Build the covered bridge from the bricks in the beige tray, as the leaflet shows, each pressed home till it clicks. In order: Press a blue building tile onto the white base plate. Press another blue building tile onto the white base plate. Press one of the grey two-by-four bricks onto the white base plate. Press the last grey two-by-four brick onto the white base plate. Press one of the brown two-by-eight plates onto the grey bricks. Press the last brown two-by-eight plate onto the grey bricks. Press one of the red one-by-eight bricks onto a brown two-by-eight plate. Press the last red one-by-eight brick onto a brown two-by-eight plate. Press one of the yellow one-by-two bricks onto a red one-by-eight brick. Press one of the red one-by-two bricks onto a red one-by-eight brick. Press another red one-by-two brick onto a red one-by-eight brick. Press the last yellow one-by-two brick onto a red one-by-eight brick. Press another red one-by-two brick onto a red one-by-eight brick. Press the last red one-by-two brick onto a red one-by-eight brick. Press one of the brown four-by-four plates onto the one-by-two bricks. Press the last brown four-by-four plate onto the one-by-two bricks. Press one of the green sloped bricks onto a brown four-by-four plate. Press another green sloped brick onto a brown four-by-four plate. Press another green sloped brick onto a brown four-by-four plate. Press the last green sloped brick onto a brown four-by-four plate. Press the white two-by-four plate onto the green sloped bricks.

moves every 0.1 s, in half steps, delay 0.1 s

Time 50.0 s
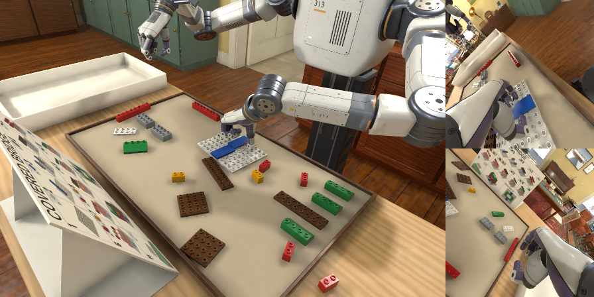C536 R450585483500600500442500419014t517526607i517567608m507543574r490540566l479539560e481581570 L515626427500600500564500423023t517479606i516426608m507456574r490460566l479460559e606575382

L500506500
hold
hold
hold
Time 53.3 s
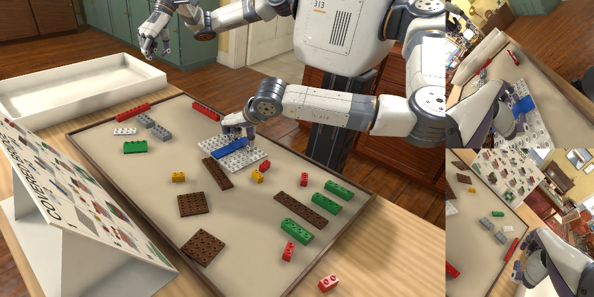C536 R450585483500600500442500419014t517526607i517567608m506543574r490540566l479539560e481581570 L515626426500600500565500424019t517477608i518431608m507455563r490459556l478458551e606574381

L502484493t500499499i499498500m500501506r500500504l500501503
Lm500502507r500499505l500501503
Lm500501507r500501506l501501506
Lm500500506l500500504
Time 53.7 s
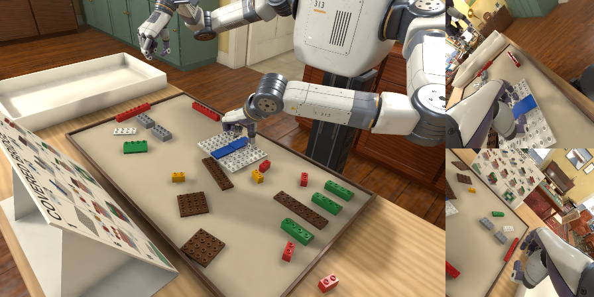C536 R450585483500600500442500419014t517526607i517567608m507543574r490540566l479539560e481581570 L516623425500600500563500422020t517478607i517429608m507457569r490458561l478460554e606573381

Lr500502503l500500503
L500502500t501490500i501505500r500500503l500501503
L500504500
L500506500t500497500i500506500
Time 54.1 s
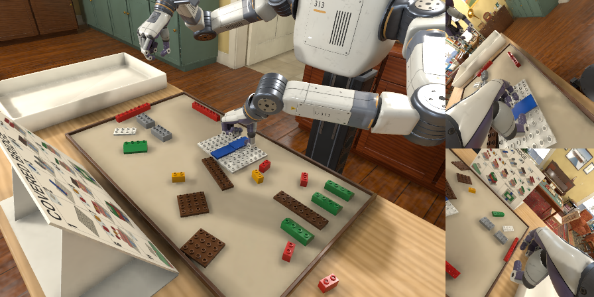C536 R450585483500600500442500419014t517526607i517567608m507543574r490540566l479539560e481581570 L516623425500600500563500422014t517473607i517431608m507456574r490460565l478461559e606573381

L500506500t500501499i501505499
L500506500i501505500
L501506501t500499500
L501514501t500497500i500502500
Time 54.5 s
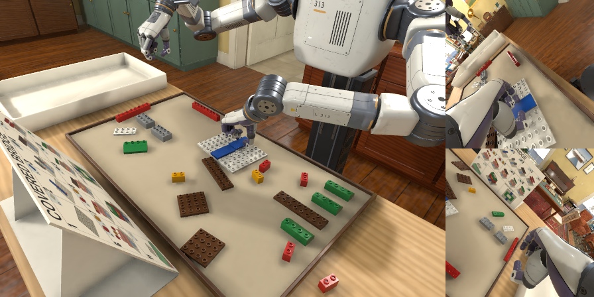C536 R450585483500600500442500419014t517526607i517567608m506543574r490540566l479539560e481581570 L516624425500600500563500422009t518471606i518438608m507456574r490460566l478461560e606574381

L500526500t500499500i500501499
L500534500t500497498i500504498m500500499r500500498l501500499
L501542499t501495498i501506498m500500497r500500497l501500497
L503546497t501494499i501506499
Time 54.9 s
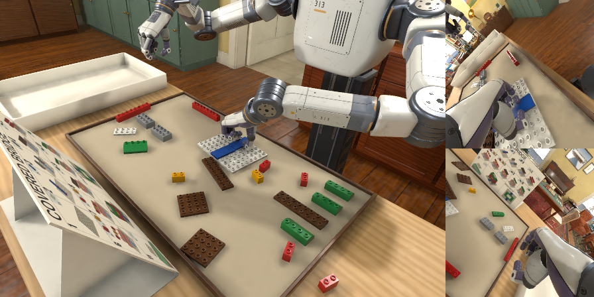C536 R450585483499600500442500419014t517526607i517567608m507543574r490540566l479539560e481581570 L515627426499600500563501422004t517468604i518440605m507456573r490460565l479461559e606576382

L503542494m500500497r500500497l501500497
L506542495i500501503m500500497r500500497l501499497
Lt500501503i499498504m500500497r500500497
L506540495t500502504i498496505m500500497r500500497l500500498
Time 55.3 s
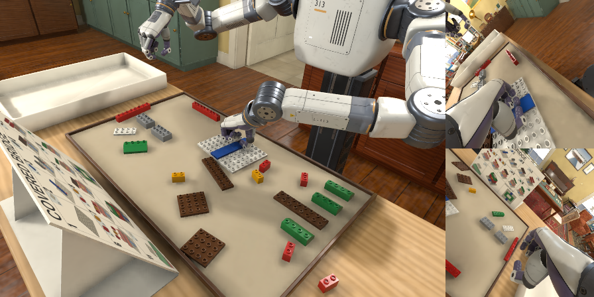C536 R450585483499600500442500419014t517526607i517567608m507543574r490540566l479539560e481581570 L515628426498600500563501422000t518462601i520446601m507456569r490460561l479460555e606576382

Lt500503505i498495506m500500497r500500497l500500498
Lt500504505m500499498r499499498l500499499
L506534495i499496504r499499500l500499500
L506504495t500504504i498494505m500500502l500500501
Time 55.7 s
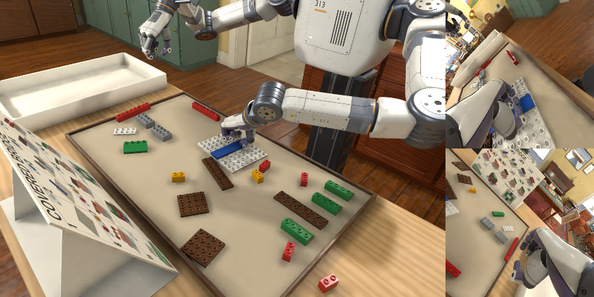C536 R450585483499600500442500419014t517526607i517567608m506543574r490540566l479539560e481581570 L515628426498600500563501422000t517462600i520446601m507456566r490460559l479460553e606576382

L506472495t500507505i498490506r500500502l500500502
L504452496t500509505i498488506m500502505r500499504l500501505
L500442500t500509503m499500506r500500504
L501462501m499500506r500500504l500501504e499476493
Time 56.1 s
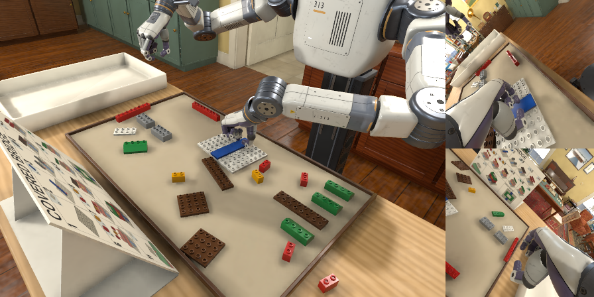C536 R449585482500600500442500419014t517526607i517567608m507543574r490540566l479539560e481581570 L516622425500600500563500422008t517469606i518435607m507457570r490459562l478460557e606573381

L500482500t500503500
Lr500500502l501500501
hold
hold
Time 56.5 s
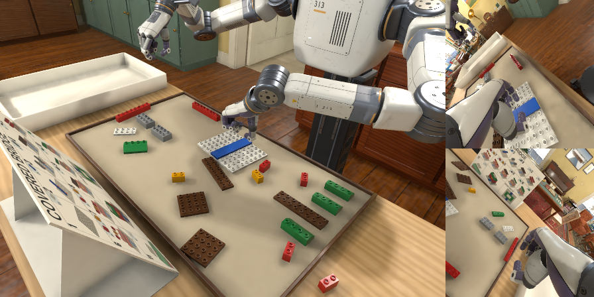C536 R450585483500600500442500419014t517526607i517567608m507543574r490540566l479539560e481581570 L516619425500600500563500422014t517473606i518433608m506457574r490459565l479461559e606571380

L500498500
hold
hold
R502510485t500501500i500499500 L508484490
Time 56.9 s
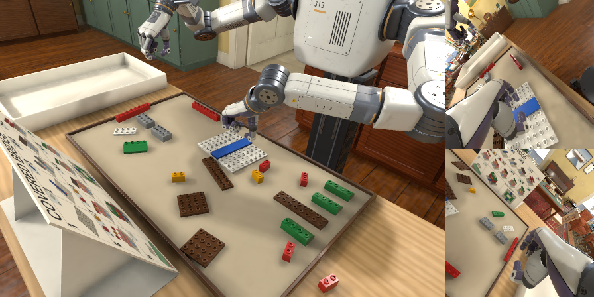C536 R450585483500600500442500419014t517526607i517567608m506543574r490540566l479539560e481581570 L516618425500600500563500422014t517473606i518433608m506457574r490459566l479461559e606571380

R506522468500502500500t500503499i501497499r500500499l500500499 L517466480500496500500
R508534447500504500500t500501500i500499500r499500500l500501500 L527442465500480500500r500501500
R511542431500506500500t500503499i500498499 L536430457500462500500
R513550419500508500500t500499500i499500500r500500501l500500501 L545422443500450500500
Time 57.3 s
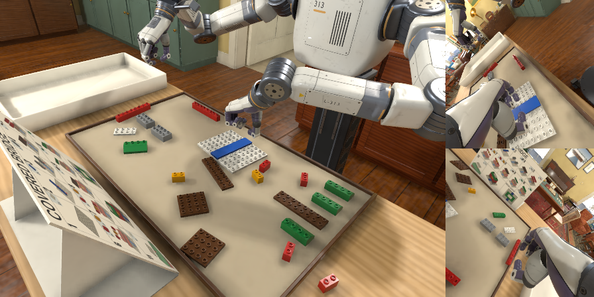C536 R451590476500600500440500420011t517528606i518565608m507543574r490540565l479539559e480585562 L519611421500600500569500428014t517473606i518433608m506457574r490460566l479461559e613566377

R516556413500510500500t500501500 L553422433500444500500
R514558412500510500500t500500501 L561434424500442500500e596454484
R514558412499510501500 L568446417500440500500e600458491
R513556413499510501500 L571460412500442500500e603466498
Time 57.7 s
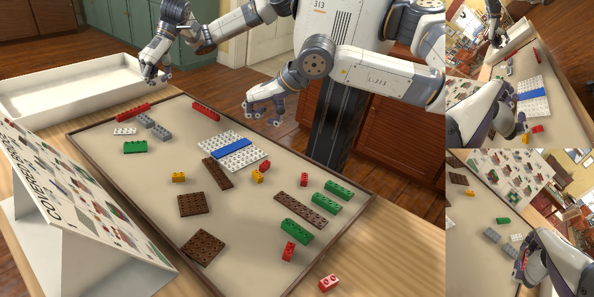C536 R453601458501600501436501424010t517529607i517565608m507543574r490540566l478539560e481592547 L530596407500600500591500459014t517473606i518433608m506457574r490460566l479461559e632557374

R513556413499508501500 L573468410500442500500
R513554421501508501500 L573474407500442500500
R512554433501508501500 L574476406500442500500
R508546458 L574478406500442500500
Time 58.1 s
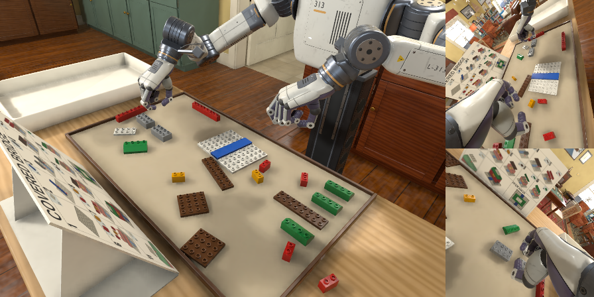C536 R456612442500600501431501428010t517529607i517565608m507543574r490540566l478539560e484598533 L544590389499600500600500498014t517473606i518433608m506457574r490460566l479461559e652553375

R504538480499504501500 L571480412501446499500
R500528494 L557482429499458499500
R499514499 L539486454499474499500
L520494477
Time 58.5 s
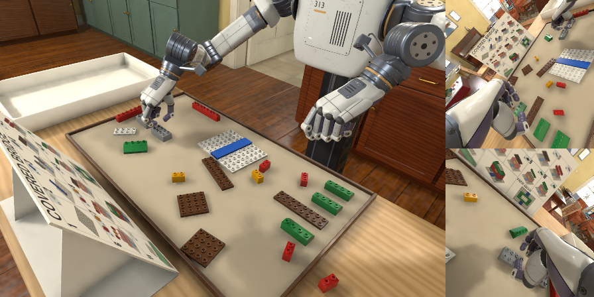C536 R456618438499600500429500429010t517529607i517565608m507543574r490540566l478539560e486600532 L557586373500600500595500530014t517473606i518433608m506457574r490460566l479461559e663551379

hold
hold
hold
R501510501
R501520501
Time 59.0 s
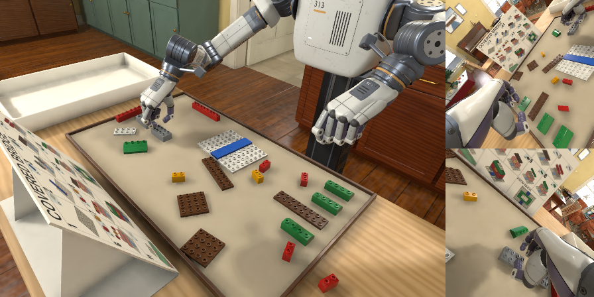C536 R456619438499600500429500429010t517529607i517565608m507543574r490540566l478539560e486600532 L559585371500600500594500533014t517473606i518433608m506457574r490460566l479461559e664551379

R500526503
R499522501
R499518501
R500512500
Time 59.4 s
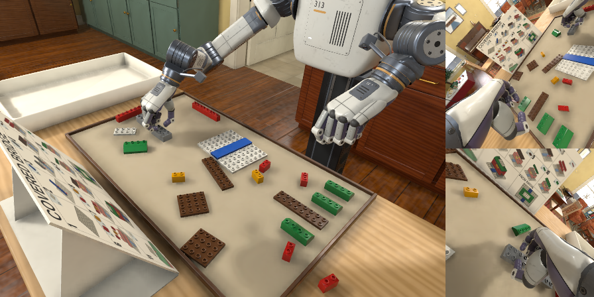C536 R456623438499600500429500429010t517529607i517565608m507543574r490540566l478539560e487602533 L559585372500600500594500533014t517473606i518433608m506457574r490460566l479461559e664551379

hold
hold
hold
Rt500505499i501495500
hold
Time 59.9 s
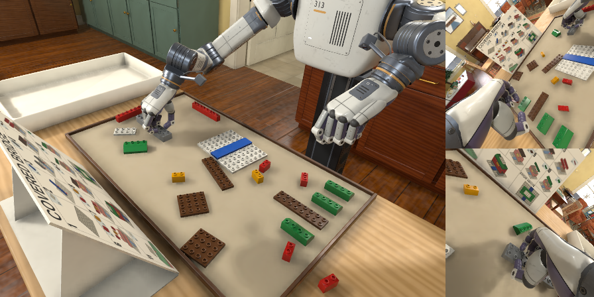C536 R456625438499600500429500429009t518530607i518565608m507543574r490540566l478539560e487602534 L559585372500600500594500533014t517473606i518433608m506457574r490460566l479461559e664551379

Ri501495500
R500502500t500499499i500499499
Rt500502498i500497498m500500499r500500498l501500498
Rt501504497i501495497m500500497r500500497l501500497
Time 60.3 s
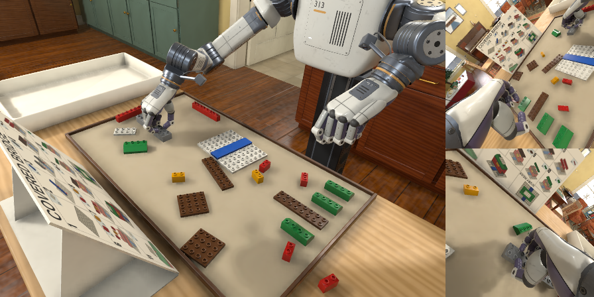C536 R456625438499600500429500429007t517530606i518563608m507543574r490540566l479539560e487602534 L559586372500600500594500533014t517473606i518433608m506457574r490460566l479461559e664551379

Ri501496498
Rt500502499i500497499m500500497r500500497l501500497
Rm500500497r500500497
Rm500500497r500501498l500501498
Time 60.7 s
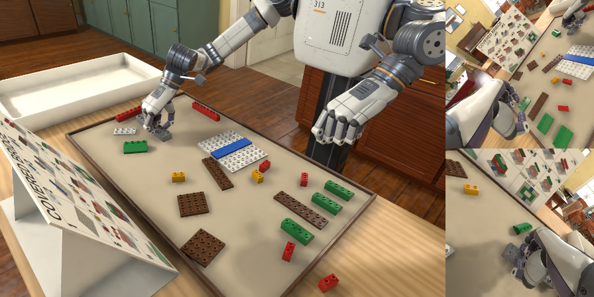C536 R456625438499600500429500429007t518531606i518563608m507543570r490540562l479539556e487602534 L559585372500600500594500533014t517473606i518433608m506457574r490460566l479461559e664551379

hold
R500500500r499501499
R500494500
R500486500
R500472500500498500500
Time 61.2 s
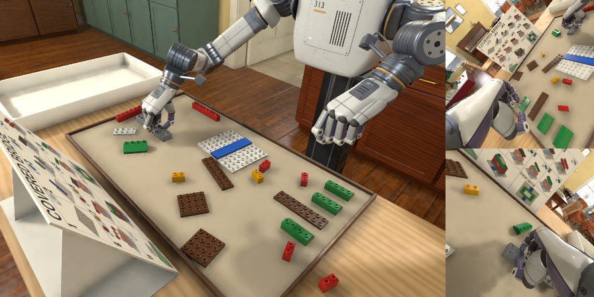C536 R456624438500600500429500429007t518531606i518563608m507543568r490541560l479540555e487602533 L559586372500600500594500533014t517473606i518433608m506457574r490460566l479461559e664551379

R501462499500494500500
R511456498500478500500
R524456494500460500500
R544472492500446500500
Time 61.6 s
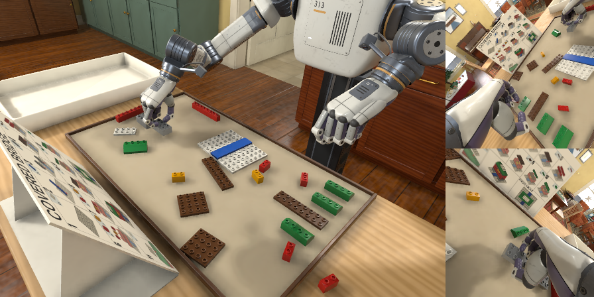C536 R458617438499600500436500423007t518531606i518563608m507543568r490541560l479540555e485598533 L559586371500600500594500533014t517473606i518433608m506457574r490460566l479461559e664551379

R560488489499438499500
R570500488500436497500
R573504488500436500500
R573504488500436500500t500503499r500501499l500500499
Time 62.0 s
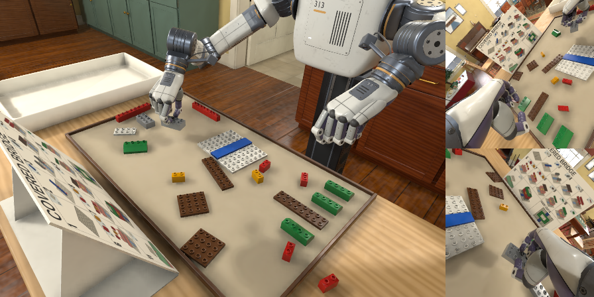C536 R470614436500600500473500404007t518531606i518563608m507543568r490541560l479540555e484597535 L559585372500600500594500533014t517473606i518433608m506457574r490460566l479461559e664551379

R570506488499436499500i501496498m500501498
R570504488500436497500t500504498i501495498r500501498l500501498
R570506488500436497500m500500497r500501498
R571504487501436499500m500501497r500501498l500501498
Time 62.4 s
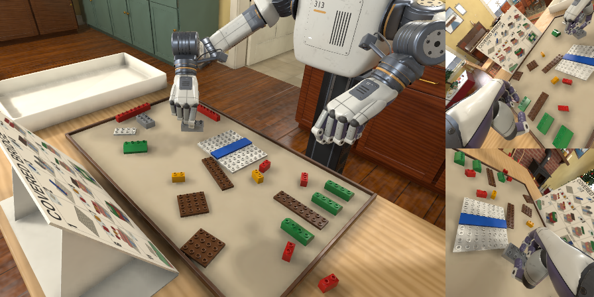C536 R484615434499600500516500401008t518531606i518562608m507544566r490542559l478541553e484597532 L559585372500600500594500533014t517473606i518433608m506457574r490460566l479461559e663551379

R570506488500438500500t500502499i501497499m500500499
R564506488500442500500m500500501l501500500
R556510490499450499500m500499503r500499502l501499502
R539514492499464499500i500497499
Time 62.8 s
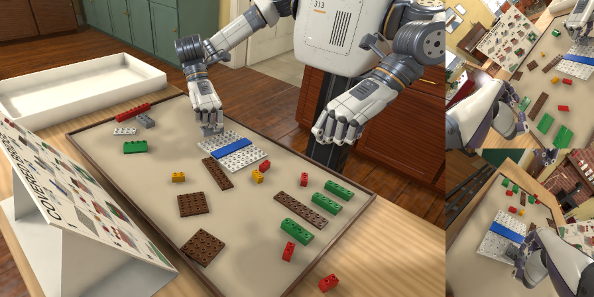C536 R497616431499600500555500416008t518531606i518563608m507544565r490542557l478541552e485597525 L559585372500600500594500533014t517473606i518433608m506457574r490460566l479461559e663551379

R524522497501480499500m500500502
R510520499
R503514500500498500500
hold
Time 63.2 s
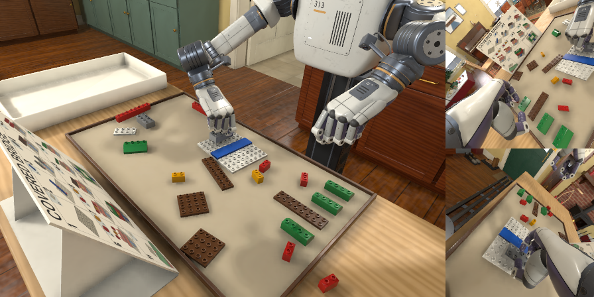C536 R501620430500600500565500424007t518531606i518562608m507544567r490541559l479540554e486598523 L559586372500600500594500533014t517473606i518433608m506457574r490460566l479461559e663551379

hold
hold
R500506500
R500512500499500499500
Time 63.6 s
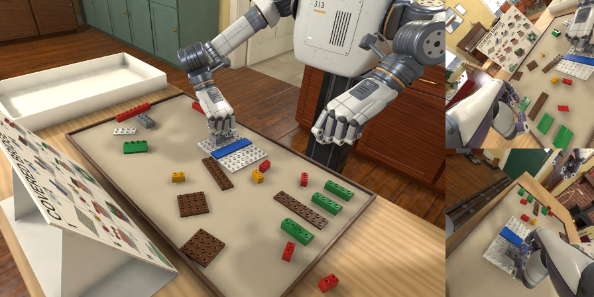C536 R501621430500600500565500424007t518531606i518562608m507544567r490541559l479540554e486598524 L559586372500600500594500533014t517473606i518433608m506457574r490460566l479461559e664551379

R500514500
R500510500
R500508500
Ri501497498r500500501
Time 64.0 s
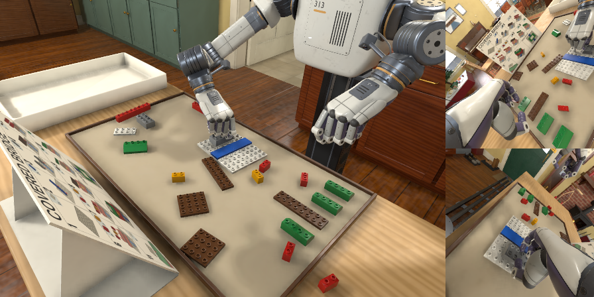C536 R501622430500600499565499424007t518531606i518563608m507544567r490541560l479540554e487599524 L559585372500600500594500533014t517473606i518433608m506457574r490460566l479461559e664551379

Ri501496498r500501500
Rt500503499m500500499r500500499
Ri501495498m500500498r500501498l500501499 L499500499
Rt500504499m500500497r500501498l500501498
Rr500501498
Rm500501498r500501498l500501498
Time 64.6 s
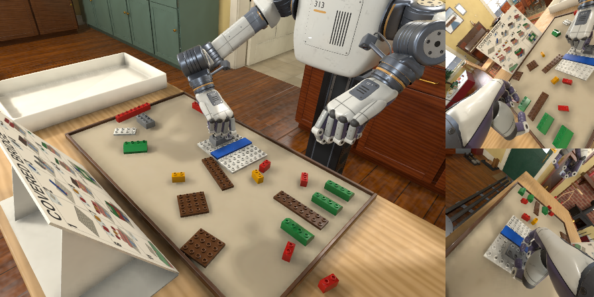C536 R501622430500600499565499424007t518531606i518563607m507544565r490543558l478541553e487599524 L559585372500600500594500533014t517473606i518433608m506457574r490460566l479461559e663551379

Rm500501498
R500510500
R500518500
R500528500
R500538500 L499502499
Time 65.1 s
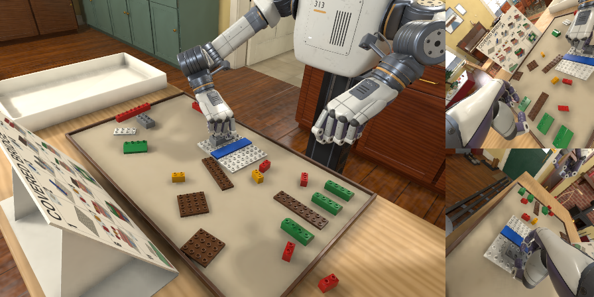C536 R501623430500600498565499424008t518531606i518563607m507545563r490543556l478542551e487599524 L559585372500600500594500533014t517473606i518433608m506457574r490460566l479461559e663551379

R500544500
R500542500
R500544500
R500544500504498499500
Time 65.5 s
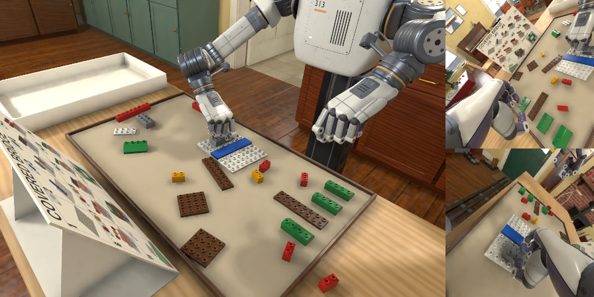C536 R501624430500600497565498424008t518531605i518563606m507545563r490543556l478542551e487600525 L559585372500600499594500533014t517473606i518433608m506457574r490460566l479461559e663551379

R501532499
R501512499
R501502499
R501502499
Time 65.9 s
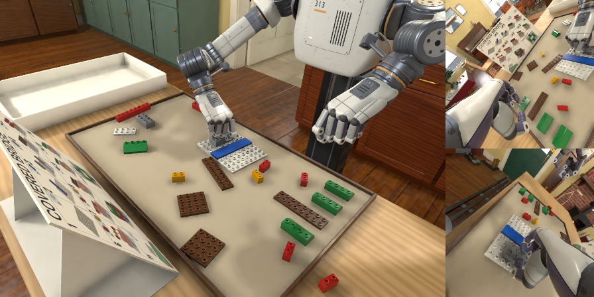C536 R501623430500600498566499425008t518531606i518563607m507545563r490543556l478542551e487599524 L559586372500600500594500533014t517473606i518433608m506457574r490460566l479461559e663551379

hold
hold
hold
R500502500
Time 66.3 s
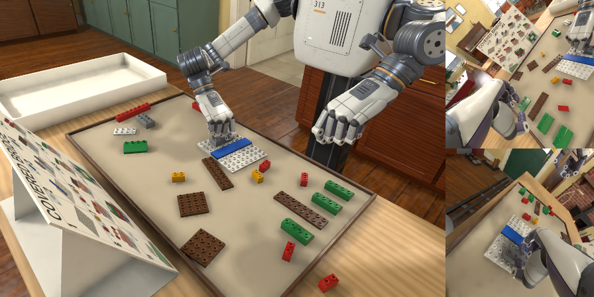C536 R501623430500600499566499425008t518531606i518562608m507545563r490543556l478542551e487599524 L559585371500600500594500533014t517473606i518433608m506457574r490460566l479461559e663551379

R500500500
R503500497t500505498
R504500496t499503498i500496498
R504500499500498500500t500502499i500498499m500499502r500499501l501499501
R503500503m500499503r500499502l501499502
R500500506500502500500m500499504r500499503l501499503
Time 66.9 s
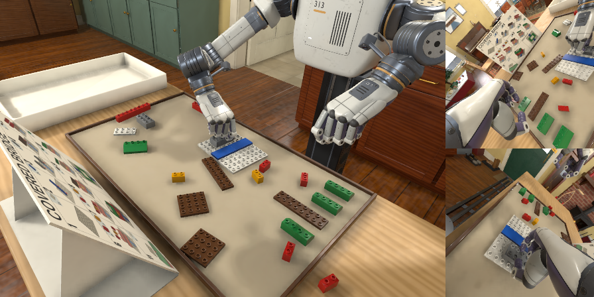C536 R502623430500600499566499425008t518531607i518562608m507544564r490543557l478542552e487599524 L559585371500600500594500533014t517473606i518433608m506457574r490460566l479461559e663551379

R495500507500506500500
R494500505500500500500
R493500501500492500500
R494500497500498500500
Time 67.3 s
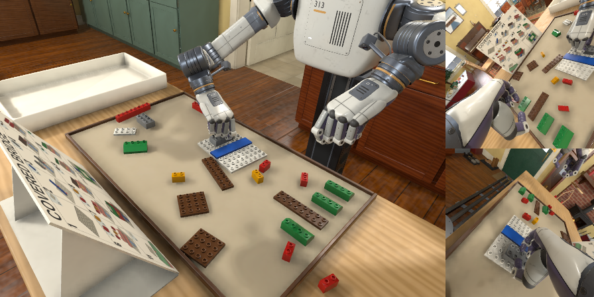C536 R501623431500600499566499425007t518531607i518562608m507544567r490542560l479541554e486599525 L559585371500600500594500533014t517473606i518433608m506457574r490460566l479461559e663551379

R497500494500508500500
R503500494500504500500
R504500496500496500500
hold
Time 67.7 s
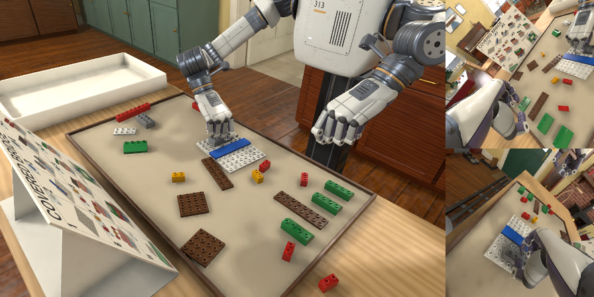C536 R501623430500600499565499424007t518531607i518562608m507544567r490542560l479541554e487599524 L559585371500600500594500533014t517473606i518433608m506457574r490460566l479461559e663551379

R501502501500500500500
R501512504
R500526503
R501536501
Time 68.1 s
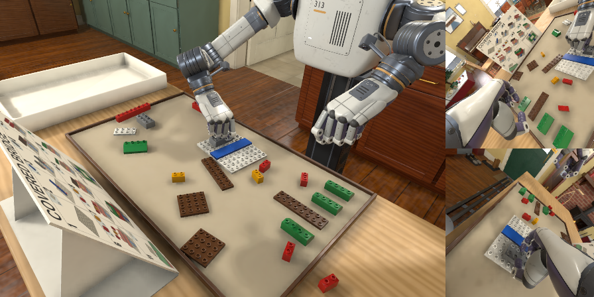C536 R501623430500600498566499425007t518531606i518563607m507544567r490542560l479541554e487599524 L559585371500600500594500533014t517473606i518433608m506457574r490460566l479461559e663551379

R501546501i501496500
R501550501t500503500
R501554501i501495500m500500499r500500499l500500499
Rt500504500i501494500m500501498r500500498l500500498
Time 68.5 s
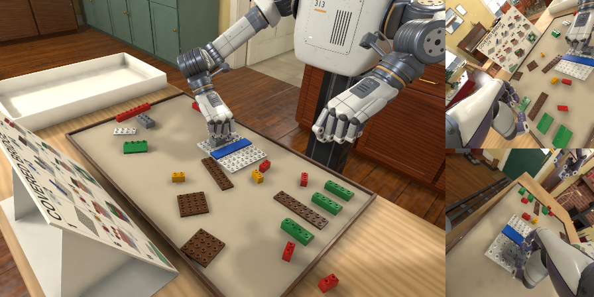C536 R501624430500600497566497425008t518531604i518564605m507544567r490542560l479541554e487600525 L559585372500600499594500533014t517473606i518433608m506457574r490460566l479461559e663551379

R501550501m500500497r499501497
R503530500m500501497l500501498
R503510500
R503506500r500500499
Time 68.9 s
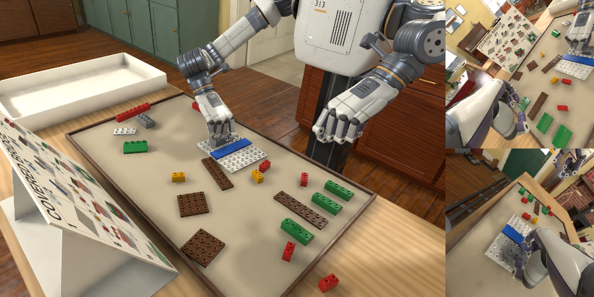C536 R501624430500600498566498425008t518531604i518564606m507545564r490543557l478541552e487600524 L559585372500600499594500533014t517473606i518433608m506457574r490460566l479461559e663551379

hold
hold
hold
hold
